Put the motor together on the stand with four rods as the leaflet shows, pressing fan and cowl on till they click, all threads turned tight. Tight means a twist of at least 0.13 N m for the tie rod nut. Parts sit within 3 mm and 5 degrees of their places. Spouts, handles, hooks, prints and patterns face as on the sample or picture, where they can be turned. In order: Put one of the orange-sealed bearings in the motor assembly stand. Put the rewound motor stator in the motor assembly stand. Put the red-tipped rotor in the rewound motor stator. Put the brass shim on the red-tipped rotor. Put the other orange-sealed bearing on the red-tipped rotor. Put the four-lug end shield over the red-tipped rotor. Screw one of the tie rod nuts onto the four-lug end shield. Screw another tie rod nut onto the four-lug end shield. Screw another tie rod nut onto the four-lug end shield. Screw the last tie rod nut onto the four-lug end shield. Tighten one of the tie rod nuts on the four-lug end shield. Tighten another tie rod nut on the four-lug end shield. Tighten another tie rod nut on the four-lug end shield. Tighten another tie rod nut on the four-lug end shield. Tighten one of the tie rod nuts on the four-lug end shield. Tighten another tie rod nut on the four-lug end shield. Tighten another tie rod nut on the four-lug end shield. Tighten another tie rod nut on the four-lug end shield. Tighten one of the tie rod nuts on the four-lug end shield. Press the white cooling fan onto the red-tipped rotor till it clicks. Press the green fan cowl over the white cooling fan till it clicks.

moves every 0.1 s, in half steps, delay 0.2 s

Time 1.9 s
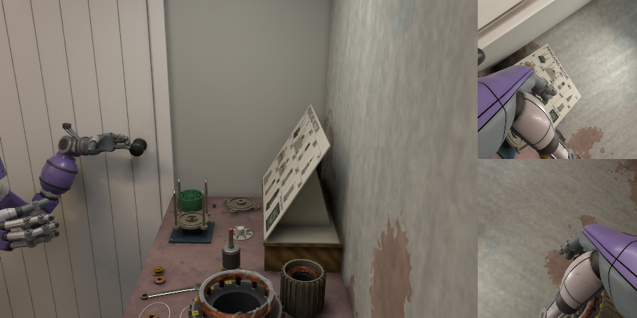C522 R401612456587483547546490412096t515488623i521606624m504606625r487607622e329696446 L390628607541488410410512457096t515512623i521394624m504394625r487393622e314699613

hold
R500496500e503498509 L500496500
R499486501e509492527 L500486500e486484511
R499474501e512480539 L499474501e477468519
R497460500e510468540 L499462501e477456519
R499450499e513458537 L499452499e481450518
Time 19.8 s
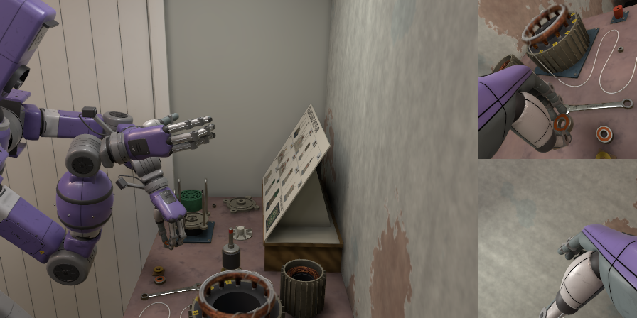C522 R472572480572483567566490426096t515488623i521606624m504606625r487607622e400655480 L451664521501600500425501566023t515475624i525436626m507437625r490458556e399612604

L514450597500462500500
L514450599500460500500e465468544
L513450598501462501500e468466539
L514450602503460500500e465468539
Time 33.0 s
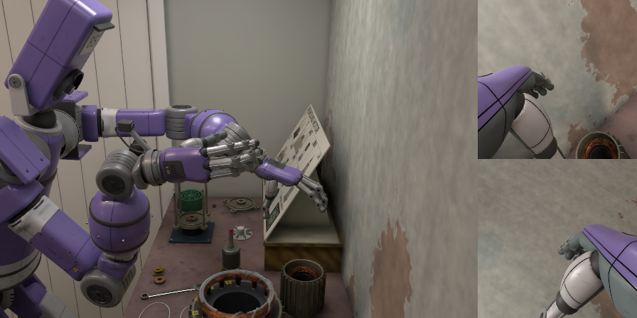C522 R496572445585483550549490413096t515488623i521606624m504606625r487607622e426655461 L529634490528595487409530530096t515521618i521385619m504384620r488384616e456599570

L500566500500504500500
L500542500
L499522501
hold
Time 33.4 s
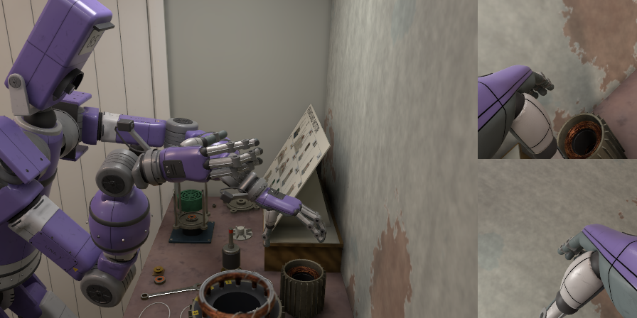C522 R496572445585483550549490413096t515488623i521606624m504606625r487607622e426655461 L529651490528595487411531533096t515521618i521385619m504384620r488384616e455609569

hold
L501502499
L507510496503500503500
L513520493506500506500
L523536486510502513500
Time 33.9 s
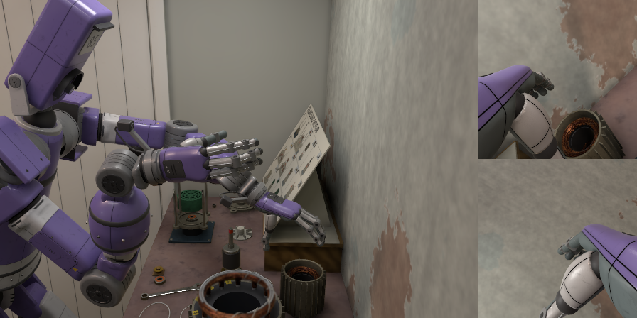C522 R496572445585482550549490413096t515488623i521606624m504606625r487607622e426655461 L529653490528595487411531533096t515521618i521385619m504384620r488384616e454610569

L530554482511502517500
L523554486507500513500
L511548495504500507500
L504542499
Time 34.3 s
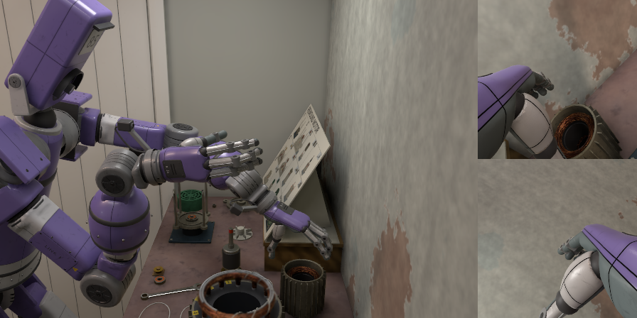C522 R496572445585483550549490413096t515488623i521606624m504606625r487607622e426655461 L534661488519598492409521535096t515521618i521385619m504384620r488384616e455611559

L500542500
L500534500
L500528500e499508496
L500514500e500500497
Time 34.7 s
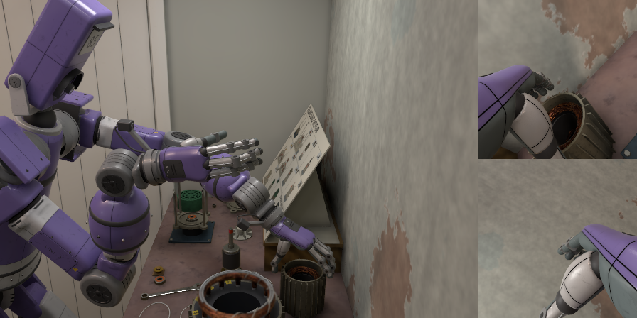C522 R496572445585483550549490413096t515488623i521606624m504606625r487607622e426655461 L535670487516599494408517535096t515521618i521385619m504384620r488384616e454615554

hold
hold
hold
Lt500498502i500504503m500503502r500502502
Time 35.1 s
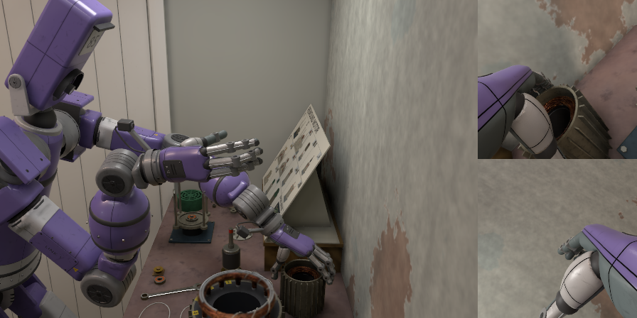C522 R496572445585482550549490413096t515488623i521606624m504606625r487607622e427655461 L535674487516598494408517535096t515521618i521385619m504384620r488384616e454616553

Lt500496503i500507504m500505503r500504503
Li500509504m500505503r500504503
Lt500494503i500506503m500505503r500506503
Lt501498500i500503501m500505502r500506503
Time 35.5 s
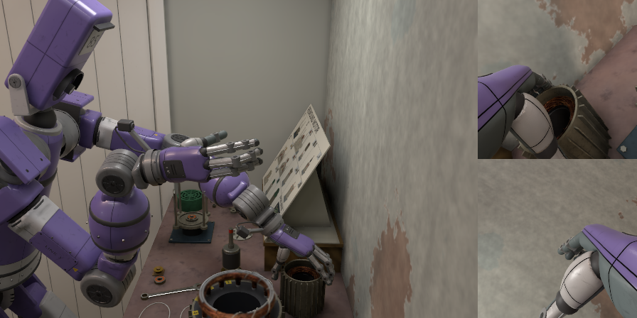C522 R496572445585483550549490413096t515488623i521606624m504606625r487607622e426655461 L535674487516599494408517535096t515520619i521387621m504387621r488386618e454616553

Lm500505502r500505502
Lt501489503i499509503m500502500r500506501
Lt500472506i499516505m500507501
Lt500457505i499525506m500512501
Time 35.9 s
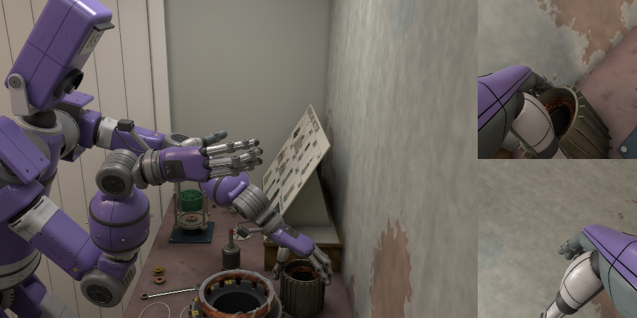C522 R496572445585482550549490413096t515488623i521606624m504606625r487607622e426655461 L535674487516598494408517536096t515518620i522390622m504392624r488393621e454616553

Lt502455502i499528505m500515501r500509502
Lt501459501i500530505m499513501r500510502
Lt500460501i500531506r500511502
hold
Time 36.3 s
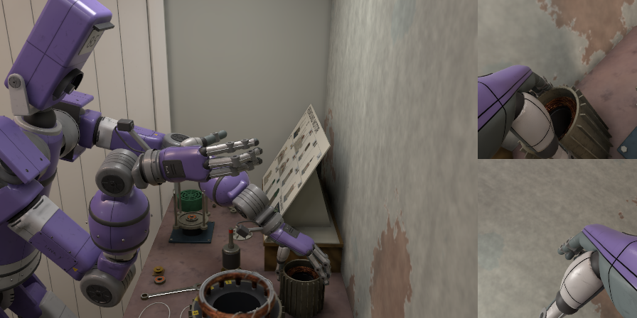C522 R496572445585482550549490413096t515488623i521606624m504606625r487607622e426655461 L535674487516598494408517535096t515506624i520393623m505398625r488396621e454616553

L499506499501500499500t498459501r500508501
hold
hold
hold
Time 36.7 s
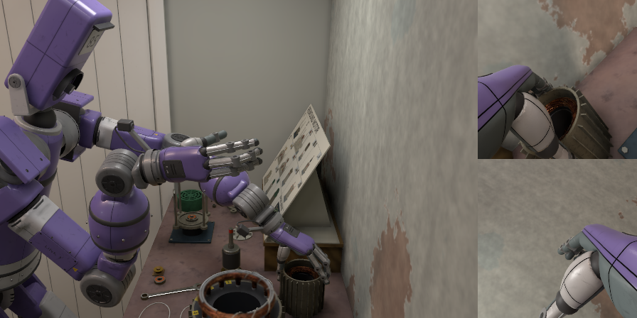C522 R496572445585482550549490413096t515488623i521606624m504606625r487607622e426655461 L535673487517598493408518535096t516507624i520392623m504399625r488399622e454616553

Lt497459501i502532506r499505501
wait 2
L499502499t496459501r499507501
L500498497
L500494497
L500488497t495460501i503533506r498506501
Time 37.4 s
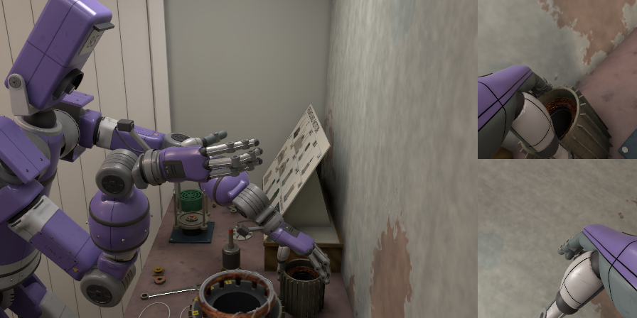C522 R496572445585483550549490413096t515488623i521606624m504606625r487607622e426655461 L535673488516598493408518535096t516507624i520392623m504399625r489400622e454616554

L499484499
L499480499
L500478500
L500482500i502529505r497505501
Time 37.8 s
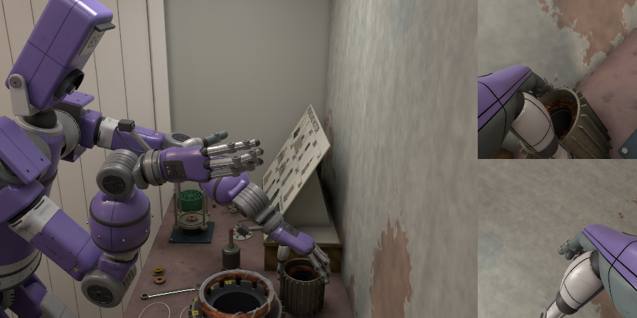C522 R496572445585483550549490413096t515488623i521606624m504606625r487607622e427655461 L535673487516598493408518535096t514507624i520393624m504399625r489400622e454616554

L500482500
Lt498455501i502532504m500514500r497506501
hold
Lt500455501
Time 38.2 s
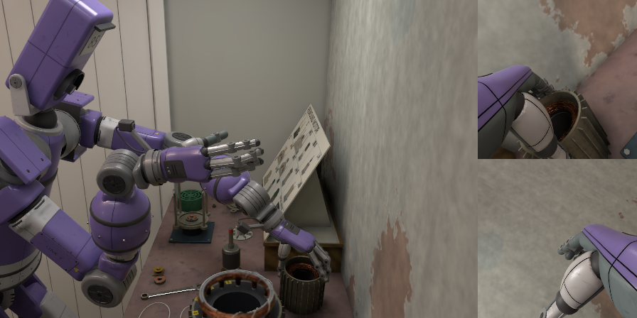C522 R496572445585483550549490413096t515488623i521606624m504606625r487607622e427655461 L535671487516598494408517535095t512508624i521395625m504399626r489401622e454615554

hold
L499494499
L497502500t501454501m500513500r496506501
L497506500
L496510501t502455501i503529504
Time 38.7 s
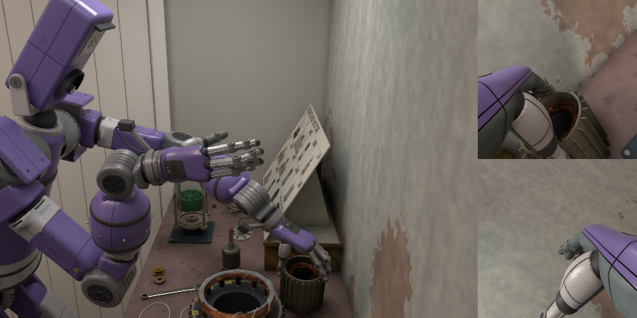C522 R496572445585483550549490413096t515488623i521606624m504606625r487607622e427655461 L535671487516598494408518535095t511508624i521397625m504400626r489401622e454615554

hold
hold
L499506501
hold
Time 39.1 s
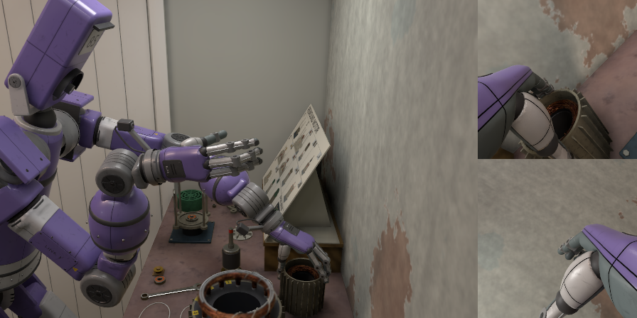C522 R496572445585482550549490413096t515488623i521606624m504606625r487607622e426655461 L535672487518598493408519535095t515507624i520396625m504399626r489401623e454616554

Lt498467502i503522504m500510500r496504501
Lt499489502i501507502m500504500r499501500
Lt500501500i500500501m500499500r500499500
Lt499502500i501500500r500499500
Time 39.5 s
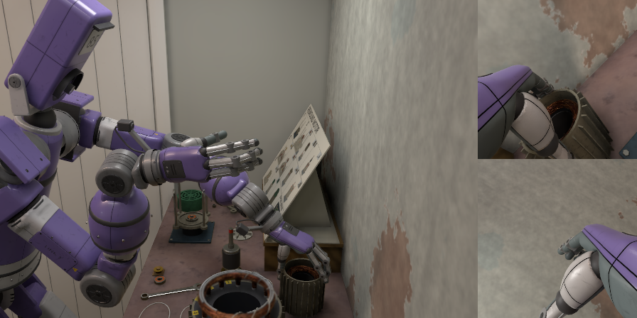C522 R496572445585483550549490413096t515488623i521606624m504606625r487607622e426655461 L535672487518598492408519535095t515507624i520395624m504399626r489401623e454616554

Lt498502499i501501500m500499500r500498500
Lt498500500i501502501m500498501r500498500
Lt498501499i501499499m500494499r499494499
Lt499506496i501493495m500487494r498487495
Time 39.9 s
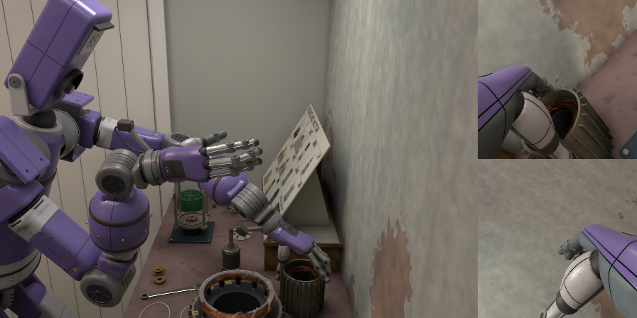C522 R496572445585482550549490413096t515488623i521606624m504606625r487607622e426655461 L535672487518598493409520535096t516514623i520390623m504397625r490399622e454616554

Lt498511493i502488492m500486492r498487494
Lt499510493i502489491m500492495
Lt499509494i500499499m500499499
Lt499508494i499504503
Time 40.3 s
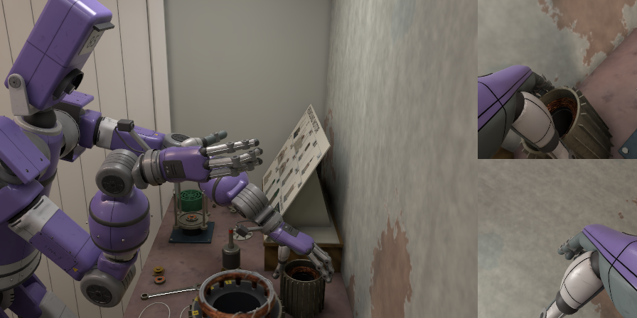C522 R496572445585483550549490413096t515488623i521606624m504606625r487607622e426655461 L535673487517598494408518535096t515522618i521385619m504385621r488387618e454616554

Lt501499500i499506504
L500500500t500494504
Lt500492505
Lt501495503
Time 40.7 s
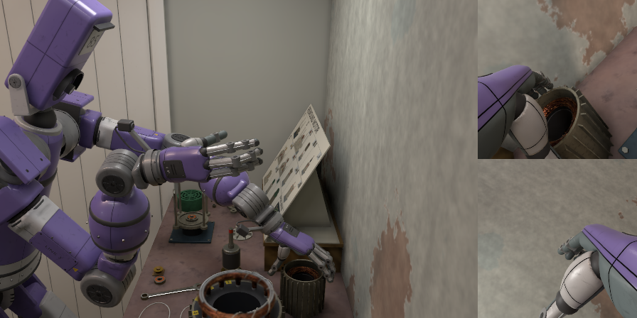C522 R496572445585482550549490413096t515488623i521606624m504606625r487607622e426655461 L535673487517598494408518535096t514530612i521384618m504384620r488384616e454616553

Lt503497501
hold
Lt500499500
Lt499500500
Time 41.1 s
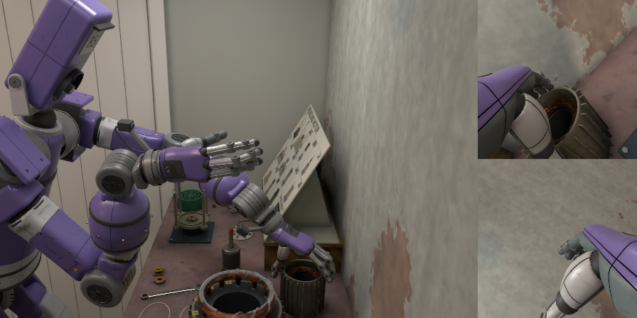C522 R496572445585482550549490413096t515488623i521606624m504606625r487607622e426655461 L535673487517598494408518535096t516522617i521385619m504384620r488384616e454616553

hold
Lt499501500
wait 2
L500502500500494500500
L501504499500490500500
L500504497500488500500
L500504497499490501500
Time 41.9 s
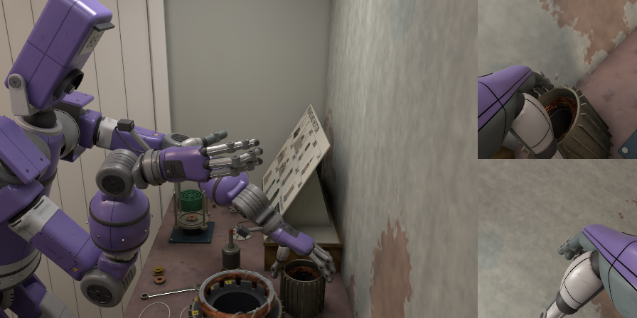C522 R496572445585483550549490413096t515488623i521606624m504606625r487607622e426655461 L535673487517598495407517533096t515522618i521385619m504384620r488384616e454616553

L501504499500494500500
L500502500
hold
hold
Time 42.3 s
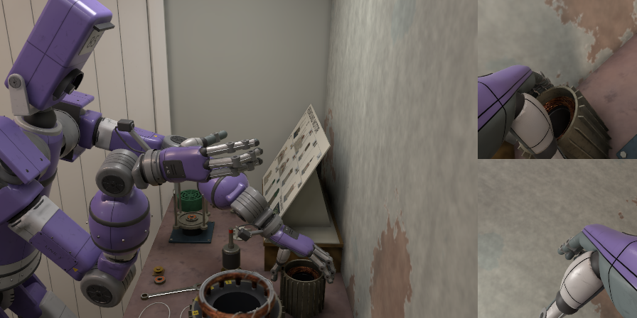C522 R496572445585482550549490413096t515488623i521606624m504606625r487607622e426655461 L535674487517598495405517527096t515522618i521385619m504384620r488384616e454617551

Lt500497502i500502502m500502502r500503502
Lt500495503i500504503m500505503r500505503
Li500505503m500505503r500505503
Lt500496502i500507504m500505503r500505503
Lt501500500i500502501m500505503r500505503
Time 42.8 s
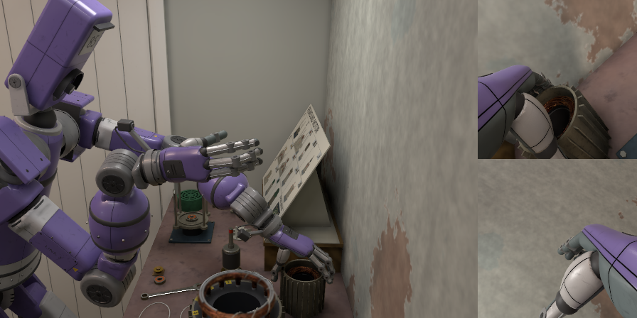C522 R496572445585482550549490413096t515488623i521606624m504606625r487607622e426655461 L535674487517598496405517527096t515520619i521386620m504386621r488386618e454617551

Lm500505502r500505502
Lt501499500i500503501m500501500r500506501
Lt500482504i499512504m500504500
Lt500465506i499521506m500510501r500504501
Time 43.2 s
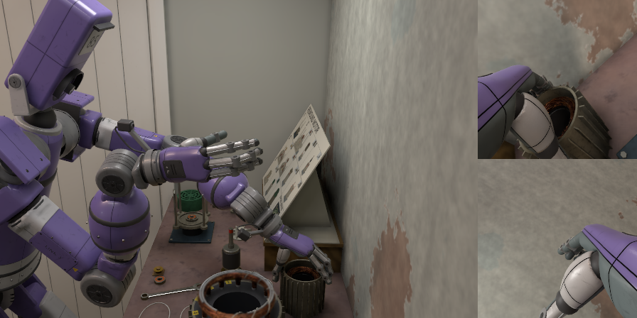C522 R496572445585482550549490413096t515488623i521606624m504606625r487607622e426655461 L535674487517598495406518528096t515519620i521389622m504391625r488393622e454617551

L500500500t500454503i499529506m500515501r500507501
Lt502462501i499528505m500514501r500509502
Lt501461501i500531506m499512502
Lr500508501
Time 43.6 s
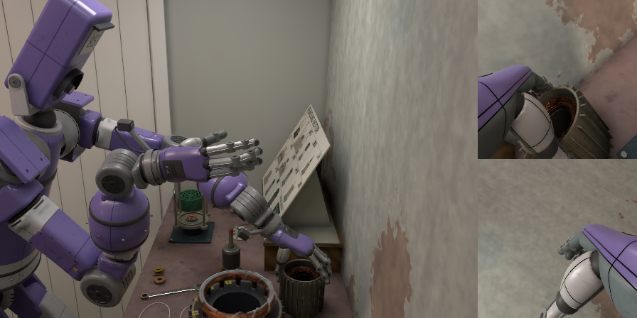C522 R496572445585482550549490413096t515488623i521606624m504606625r487607622e426655461 L535674487517598495405518528096t515507623i520393623m505398625r488397622e454617551

hold
Lt499459500m499508500
hold
L499506499501500501500
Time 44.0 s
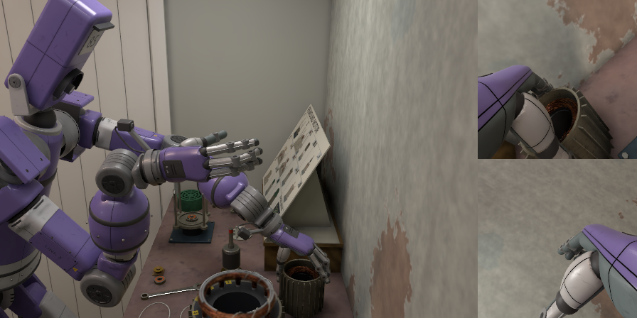C522 R496572445585482550549490413096t515488623i521606624m504606625r487607622e426655461 L535673487517598495405518527096t516508623i520394624m505401626r488400622e454617551

hold
Lt497460500i501530505r500506501
Li501529505
Li501531506
L500504497
L499502496
L499498496t496461500i502530506
L500494497
L500488497
